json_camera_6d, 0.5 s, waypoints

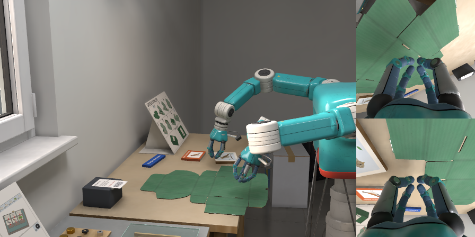R 167 167 2017, -19 95 23, -83 -3 -55, 13, tips 0 -13 123, 13 0 123, 0 13 123, -13 0 123. L 235 224 1658, -39 88 27, -15 23 -96, 12, tips 0 13 123, 13 0 123, 0 -12 123, -13 0 123. Base. Camera 1410, -1 -98 -21
{"right": {"position": [0.167, 0.167, 2.017], "rotation": [0.522, 0.298, -0.799, -0.832, -0.026, -0.554], "gripper": 0.013, "thumb": [0.000, -0.013, 0.123], "index": [0.013, 0.000, 0.123], "middle": [0.000, 0.013, 0.123], "ring": [-0.013, 0.000, 0.123]}, "left": {"position": [0.235, 0.224, 1.658], "rotation": [0.910, 0.412, -0.044, -0.148, 0.225, -0.963], "gripper": 0.012, "thumb": [0.000, 0.013, 0.123], "index": [0.013, 0.000, 0.123], "middle": [0.000, -0.012, 0.123], "ring": [-0.013, 0.000, 0.123]}, "base": [0.000, 0.000, 0.000]}

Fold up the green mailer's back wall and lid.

{"right": {"position": [0.121, 0.142, 2.018], "rotation": [0.091, 0.006, -0.996, -0.985, -0.147, -0.091], "gripper": 0.095, "thumb": [0.000, -0.055, 0.123], "index": [0.055, 0.000, 0.123], "middle": [0.000, 0.055, 0.123], "ring": [-0.055, 0.000, 0.123]}, "left": {"position": [0.315, 0.235, 1.727], "rotation": [0.571, 0.515, -0.639, -0.680, -0.139, -0.720], "gripper": 0.034, "thumb": [0.000, 0.024, 0.123], "index": [0.024, 0.000, 0.123], "middle": [0.000, -0.024, 0.123], "ring": [-0.023, 0.000, 0.123]}, "base": [0.000, 0.000, 0.001]}
